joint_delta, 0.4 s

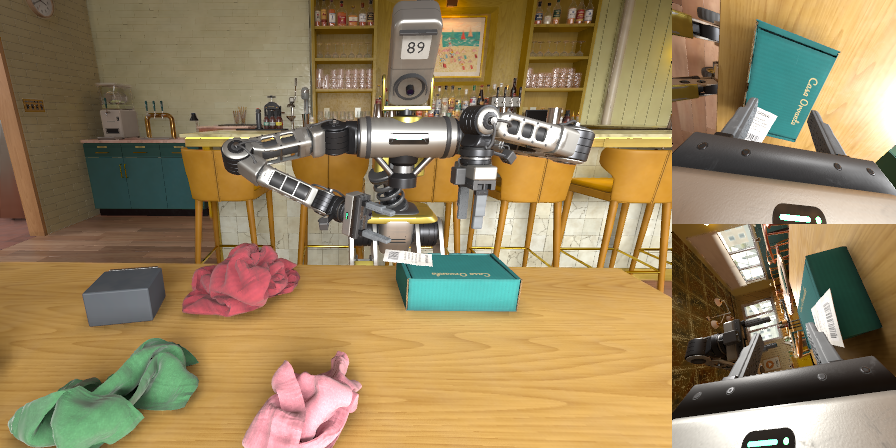R joints 70 71 -115 138 -64 -31 -148, 368 -92 149, 66 75 -12, -8 -9 -99, 60. L joints 88 28 -78 100 90 -101 -15, 431 81 187, 1 0 -100, 100 6 1, 70. Torso joints 328. Base. Camera 1204 -210 402, -96 0 -28, 0 100 0

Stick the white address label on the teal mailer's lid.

R453548504453227545729473 L428488457509425562482460 B500500500
